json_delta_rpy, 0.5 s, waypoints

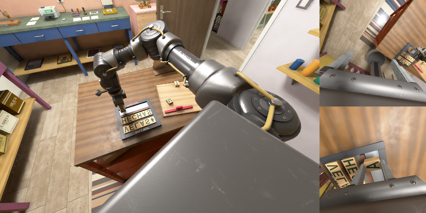R 564 -177 928, 0 0 -100, 93 -37 0, 42. L 584 239 1313, 1 0 -100, 0 -100 0, 110. Base. Head -43 53. Camera 89 -50 1491, 45 -41 -79, -68 -73 -1

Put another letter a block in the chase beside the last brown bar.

{"right": {"position": {"x": 3.3, "y": 8.4, "z": -0.7}, "rotation": {"roll": -0.1, "pitch": 0.0, "yaw": 1.2}, "grip": 0.31}, "left": {"position": {"x": -0.5, "y": -0.8, "z": 0.5}}, "base": {"forward": 0.0, "left": -0.2, "turn_left": 0.0}}
